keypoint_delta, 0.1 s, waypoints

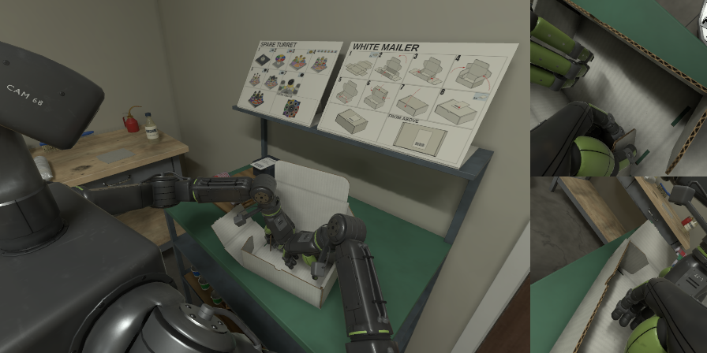R 86 565 506, 6 99 14, -83 -3 55, 54, tips 15 0 125, 20 69 125, 4 68 126, -12 69 121, -21 38 55. L 16 586 643, -18 82 54, -68 -51 53, 17, tips 28 -46 122, 23 -59 122, 4 -96 122, -17 -105 123, -25 -79 110. Base. Camera 1501, -1 48 88, 100 1 0

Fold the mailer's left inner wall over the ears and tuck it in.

R501540499502501501494499505t500500499i501501500m500500500r500499499l500500500 L500515502500504493479490509t491474486i497518492m502488500r501497499l496502501 B500500500
